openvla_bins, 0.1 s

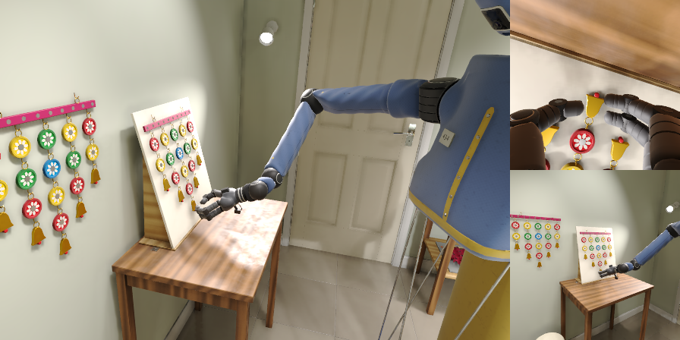R -229 151 1385, -92 27 28, -11 53 -84, 30, tips 0 -28 159, 15 23 160, -15 26 161. Base. Camera 720, 6 -94 -35

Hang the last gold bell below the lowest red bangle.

139 126 128 127 129 126 79 128 128 128 128 128 128 128 128 128 128 128 128
